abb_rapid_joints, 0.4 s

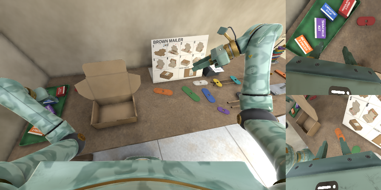R joints 49 31 -2 94 130 -139 21, 535 -260 265, 19 66 -73, 89 -43 -17, 39. L joints 29 4 43 117 55 -154 54, 401 502 128, 28 20 -94, 62 -78 2, 62. Torso joints 322. Base. Head 0 54. Camera 146 1 567, 58 0 -81, 0 -100 0
T_ROB_R: MoveAbsJ [48.8,31.0,-2.1,93.5,129.9,-138.9,20.9], vmax, fine, tool0;
T_ROB_R: g_MoveTo 39.2;
T_ROB_L: MoveAbsJ [29.3,3.9,43.2,117.4,55.2,-154.0,54.0], vmax, fine, tool0;
T_ROB_L: g_MoveTo 62.3;
Set_torso [321.5];
Set_base [0.0,0.0,0.0];
Set_head [0.0,54.5];

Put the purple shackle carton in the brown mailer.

T_ROB_R: MoveAbsJ [48.7,31.0,-2.1,93.7,130.0,-138.8,21.0], vmax, fine, tool0;
T_ROB_L: MoveAbsJ [29.3,3.8,43.3,117.5,55.3,-154.0,53.9], vmax, fine, tool0;
Set_base [18.6,-1.6,-1.2];
Set_head [0.1,54.5];
